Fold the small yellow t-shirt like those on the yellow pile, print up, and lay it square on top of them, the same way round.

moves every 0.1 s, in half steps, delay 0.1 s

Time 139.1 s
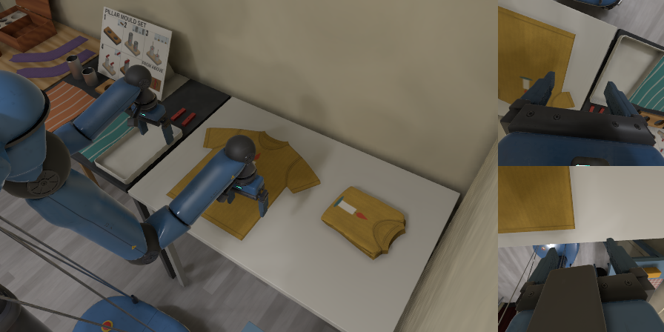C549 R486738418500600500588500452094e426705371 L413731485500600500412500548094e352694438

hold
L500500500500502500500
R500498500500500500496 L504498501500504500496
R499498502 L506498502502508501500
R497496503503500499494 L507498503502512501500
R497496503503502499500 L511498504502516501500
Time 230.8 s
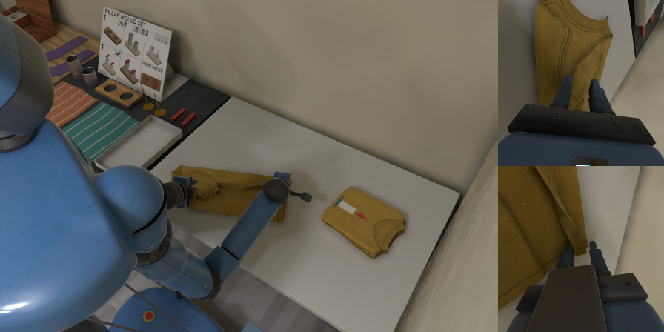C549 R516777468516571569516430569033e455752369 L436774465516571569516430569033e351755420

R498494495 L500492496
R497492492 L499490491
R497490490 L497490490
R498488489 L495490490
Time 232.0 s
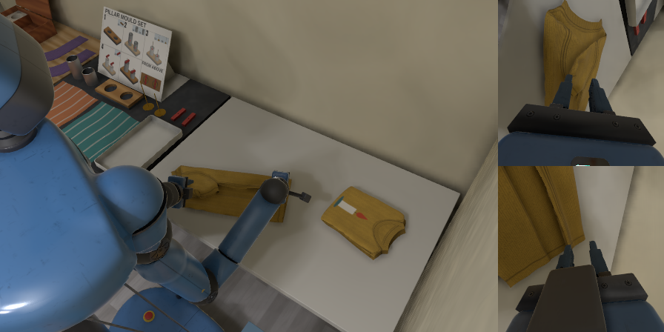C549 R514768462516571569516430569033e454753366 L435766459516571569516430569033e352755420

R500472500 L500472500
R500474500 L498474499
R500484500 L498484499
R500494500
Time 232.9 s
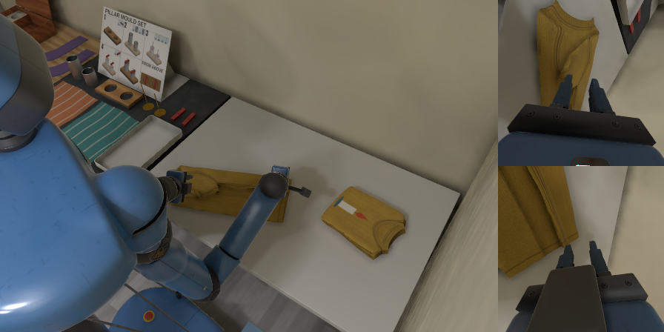C549 R514762462517571568517430569033e455753368 L436760460517571568517430569033e355755420

R498502493498512510500 L518500509500508504500
R497502490497516512500 L523500511498510506500
R498502489497520514506 L527498513497512507506
R497504486496524516500 L532498517497514507500
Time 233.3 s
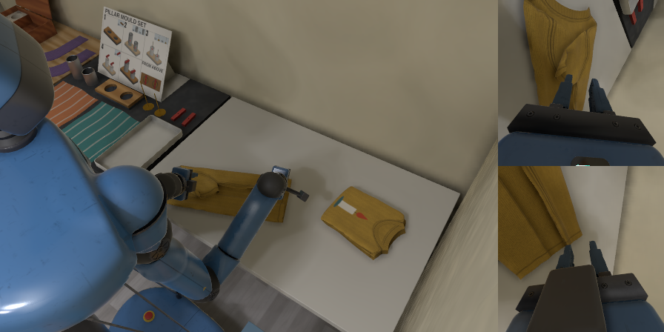C549 R514763460518574565530433568033e455753367 L440760462518572567525431568033e358755420

R496506483495526517500 L537498516496516509500
R496504483495528517500 L540498518496518511500
R496504483495530519500 L545498522496520511500
R496506483495530519500 L549500523497522514500
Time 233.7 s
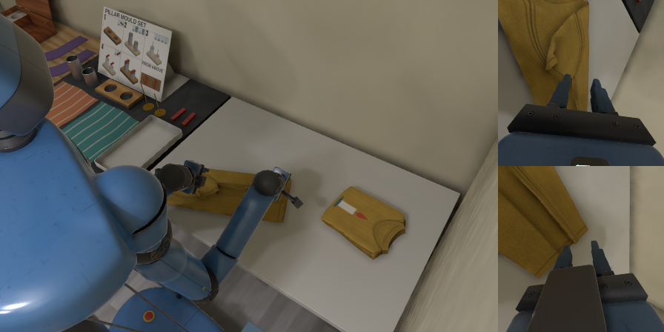C549 R513764457521578558552440561039e454753367 L449759466521576562539436566039e366755421

R496504483495530519500 L551500522497524514500
R496504483495530519500 L552498520495524513500
R496506483495530519500 L550498520495522513500
R493506484495530519500 L548500519495522513500
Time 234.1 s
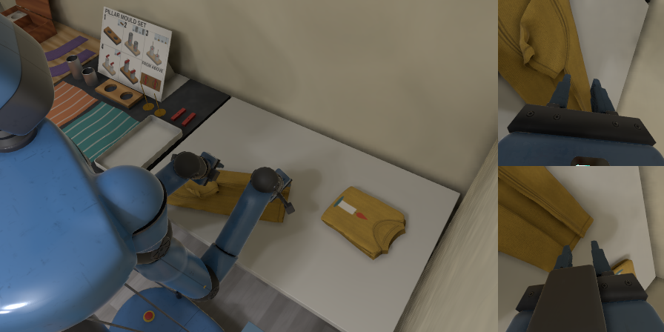C549 R512765453522583551571451550039e454753368 L459760470522580556554442561039e377753424

R494504483495530519500 L549500517495524513500
R496504483496530520500 L547502516497524514500
R496504483496530520500 L548502515497524514500
R494504483495530519500 L549502513495522513500
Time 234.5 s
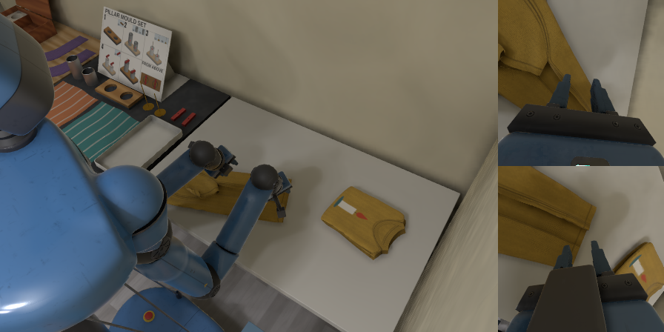C549 R511766450520588543587464533039e455752369 L469760474523584549570451551039e388749428

R494504483495528519500 L547502512495522513500
R494506483495528519500 L546504509495524513500
R492504482495530519500 L546504509495524513500
R493504484495530517500 L545504507495522513500
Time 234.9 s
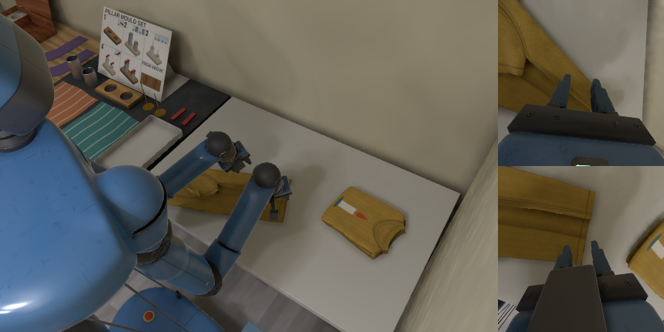C549 R509768445515593535598481510039e456752371 L481761477522589541585462537039e399745432

R492504486495528517500 L545506505497522514500
R492502486495524517500 L544508502497524514500
R494502487497520514500 L544508502495524513500
R497502490497516512500 L544506502495522513500
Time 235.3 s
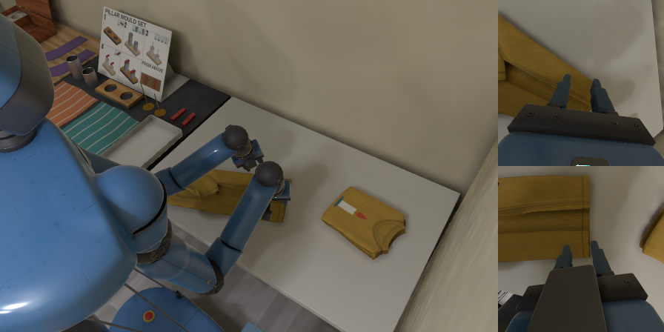C549 R508768442510595530599493492039e458751372 L490762478519592536593471525039e408738436

R497502492498514510500 L543506500495522513500
R498500495498510506500 L542508497495524513500
R497500497499506504500 L542508497495524513500
R498500499499504502500 L542508497495522513500
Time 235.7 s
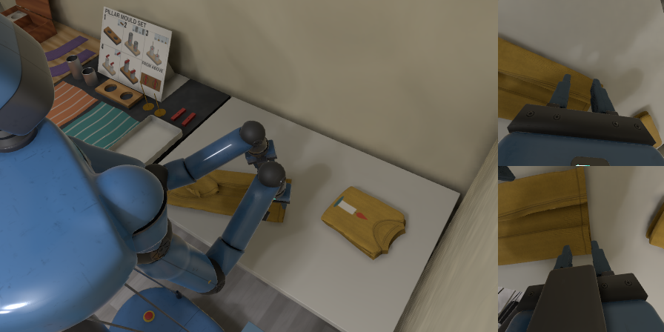C549 R507769441506596527598499481039e458751372 L501765478514595528598484506039e418730439

L539508498497520512500
L534508496497520512500
L531506497496518509500
L527506498497514507500
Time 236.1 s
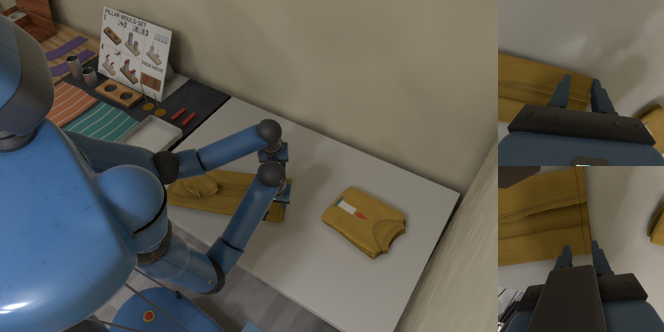C549 R507769441506596527598500480039e458751372 L509767478508597524599494491039e427719441

L522504498497512507500
L519504497498510506500
L516502498499508504500
L511502498499506504500
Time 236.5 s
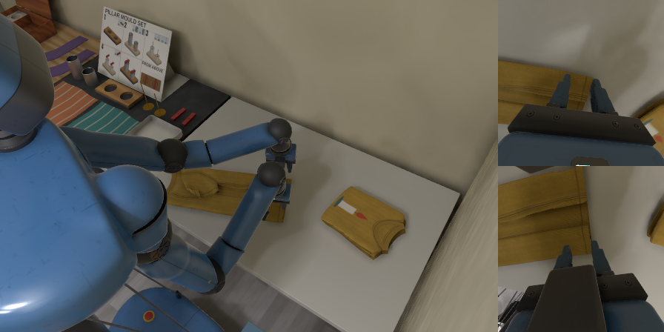C549 R507769441506596527598500480039e458751372 L514768477505598521599498483039e434708442

L506500500499504502500
hold
hold
R500500500 L500500500
R500510500e500512500 L500510500e500512500
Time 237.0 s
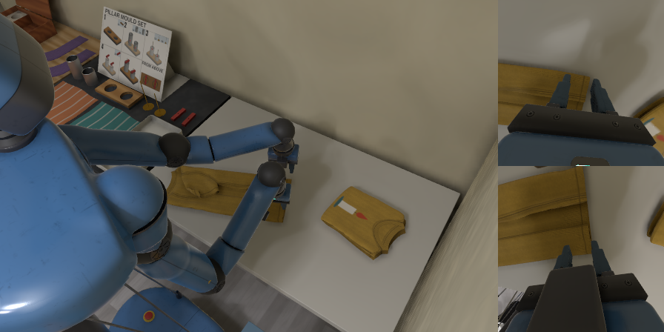C549 R507769441506596527598500480039e458751372 L516768477504598521598500480039e437703443

R501524498e500528500 L501524498e500528500
R499534497e500538500 L498534499e500538500
R500532500e500534500 L500532500e500534500
R499520502e502522501 L500520500e500522500
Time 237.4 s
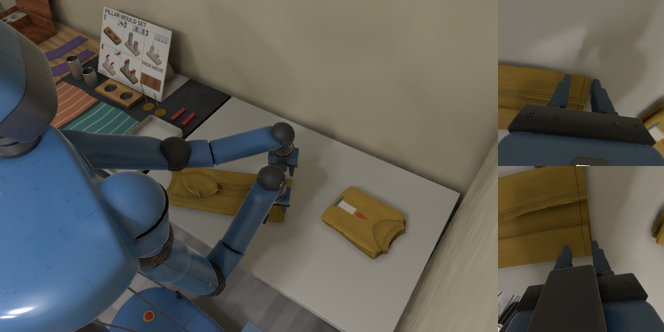C549 R507774440506596527598500480039e458756372 L516773477504598521598500480039e437708443

hold
hold
hold
hold
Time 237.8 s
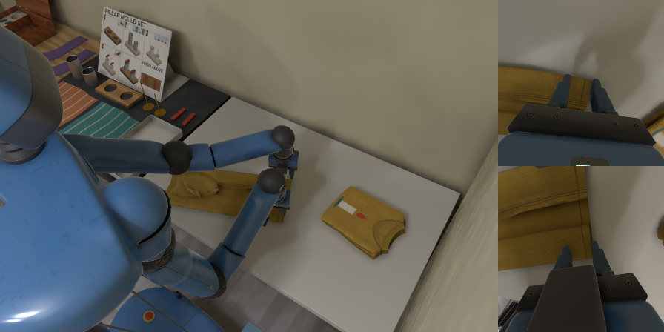C549 R507776441506596527598500480039e458759372 L516776477504598521598500480039e437711443

hold
R499504497 L498504499
R498506495 L499508497500502500500
R498508495499500502500 L498510495
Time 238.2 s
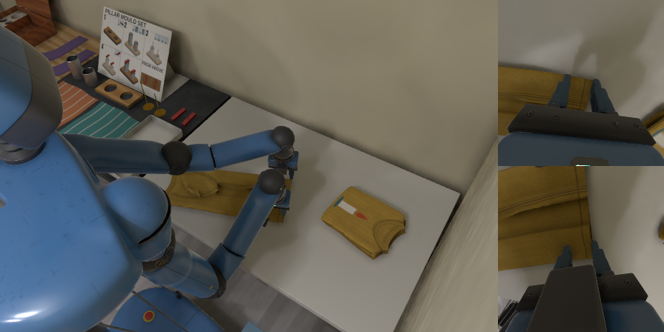C549 R507777440506596527598500480039e458759372 L516776477504598521598500480039e436711443

R498510495497500501500 L498512493
R498510495 L498512493
R498508495 L500510496
R499508497 L499510497
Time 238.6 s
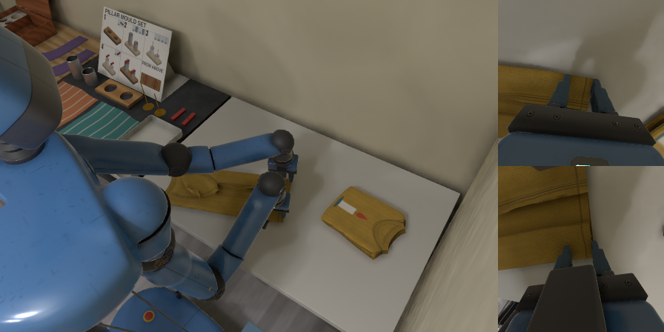C549 R507779439505596526598500480039e457759371 L515779476505598521598500479039e436712442

R500508500 L498508499
R500508500 L500508500
R500508500 L500510500
R500508500 L500508500
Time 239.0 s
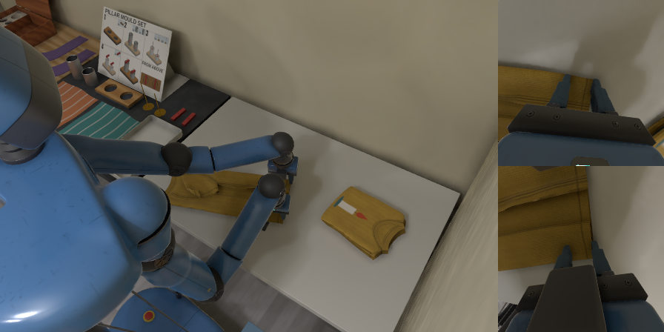C549 R507781439505596526598500480039e457760370 L515781476505598521598500479039e436712442

R498508499 L500508500
R498508499 L500508500499500502500
hold
hold
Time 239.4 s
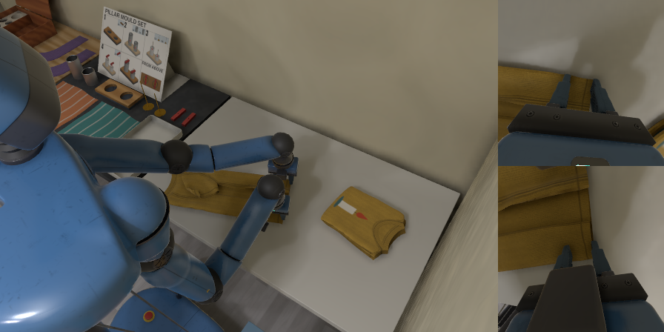C549 R506781439506596526598500480039e456760370 L515781476504598520598500479039e437709442

hold
R500506500499500502494 L497508501500500500493
R498506499499500502490 L497508501500500500490
hold
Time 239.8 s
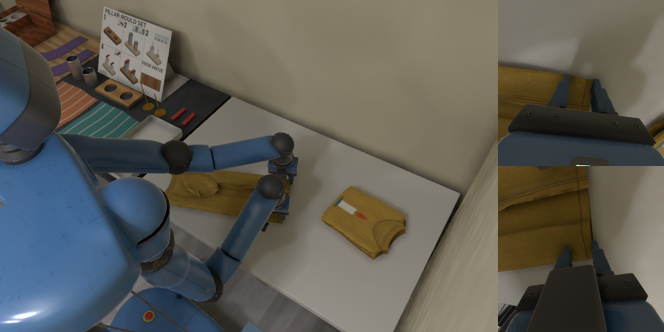C549 R506781439505596526598500480039e456760370 L515781476505598520598500479038e437710442

R497506501 L496508500
L496506500499500502497
L497508501499500502490
L497508501
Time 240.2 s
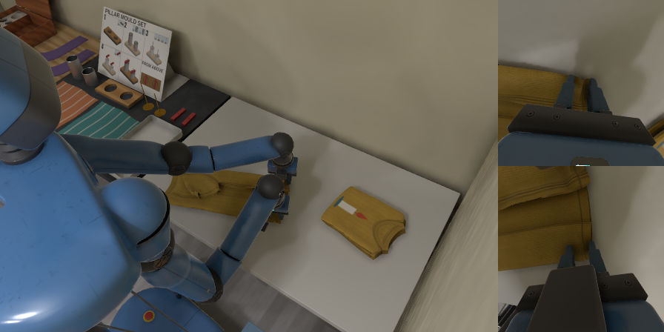C549 R506781439505596526598500480029e456760370 L515781476504598520598500479021e437711442

L497506501500500500509
hold
hold
hold
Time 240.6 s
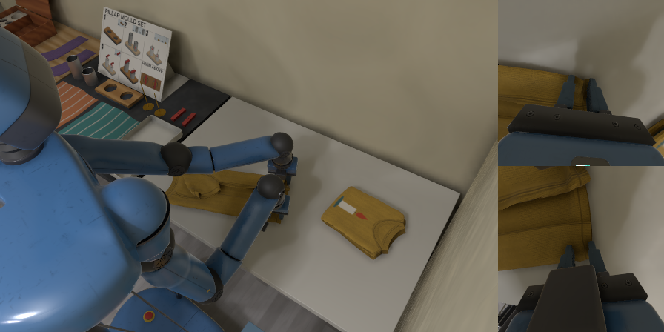C549 R506781439505596526598500480029e456760370 L515781476505598520598499479029e436712442

R500506500499500502494 L498508499499500502494
R498506499 L497508501
R497506501
hold
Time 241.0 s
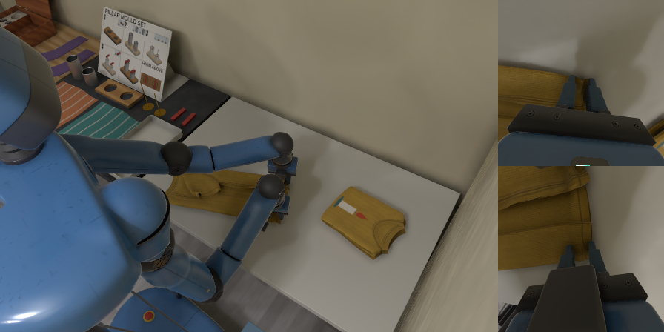C549 R506781439505596526598500480029e456760370 L515781476505598520598500479023e437711442

hold
hold
R500506500500500500495 L497506501500500500495
L496506500
